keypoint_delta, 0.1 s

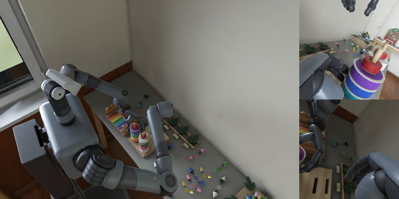R 53 1212 815, 7 99 -12, -14 13 98, 43, tips 16 17 123, 26 76 125, 6 77 124, -15 77 121. L -98 1360 837, -1 50 -86, -100 0 2, 69, tips 17 -4 124, 27 -89 125, 6 -89 125, -16 -89 121. Camera 1479, 0 78 62, 100 1 0

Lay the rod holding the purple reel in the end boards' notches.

R500501500500500504501499495t499500500i500500500m500500500r500499500 L500504493509500499491499500t500495500i500505500m500505500r500505500
